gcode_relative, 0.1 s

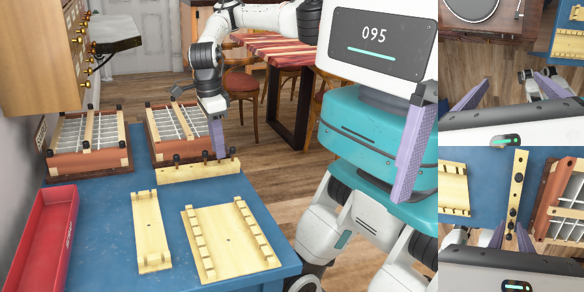R 275 -316 814, -14 4 -99, -23 -97 0, 31. L 330 290 1029, 0 0 -100, 0 -100 0, 128. Base. Camera 676 406 1263, -43 -77 -47, -87 49 0

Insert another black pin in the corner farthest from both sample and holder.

T1 G91 G1 X0.0 Y0.0 Z0.0 A0.0 B0.0 C0.2 S7.5
